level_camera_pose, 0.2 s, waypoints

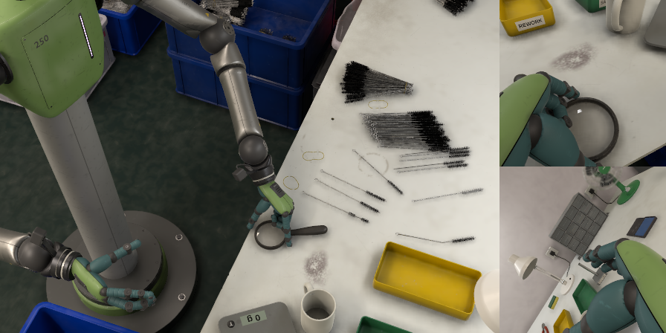R -257 1192 655, 96 0 29, 29 8 -95, 96, tips 15 -12 123, 21 106 124, 4 106 125, -13 107 122, -28 104 102. L -4 1516 932, -24 86 -45, -87 1 49, 69, tips 15 10 123, 15 -104 124, 6 -43 74, -10 -40 66, -22 -39 60. Camera 2227, -3 80 60, 100 4 0
R436798414596500529529508405096t500500500i500500500m500500500r500500500l500500500 L499879483476586455413501549069t500500500i500500500m500500500r500500500l500500500

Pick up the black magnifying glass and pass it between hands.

L499879483476586455413501549056t500492501i500505501
